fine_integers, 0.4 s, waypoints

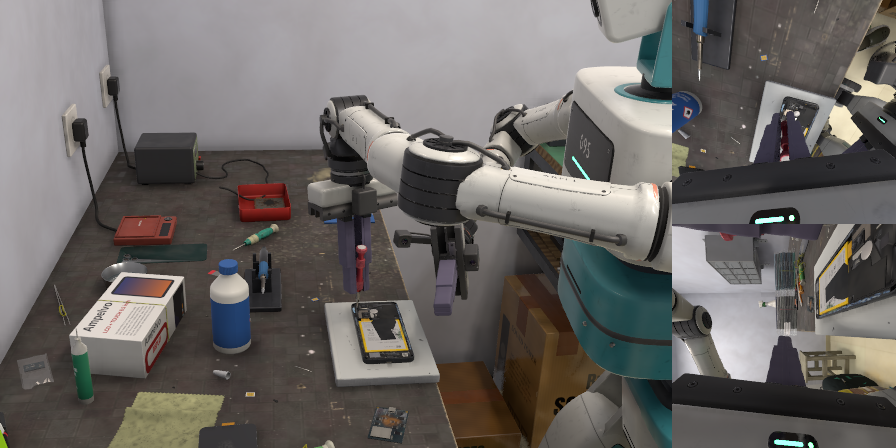R 313 -11 86, 16 99 -5, -17 -3 -99, 0. L 439 -98 72, -6 10 -99, -85 -52 0, 11. Base. Camera 432 973 646, 3 -91 -41, -100 -4 1
31311,-1118,8621,-16049,2561,17,0,43900,-9816,7196,-26863,15013,1608,1127,0,0,0

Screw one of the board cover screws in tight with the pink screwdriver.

31310,-1119,8637,-16050,2564,18,49,43881,-9799,7499,-27072,14665,1605,0,1,3,-4
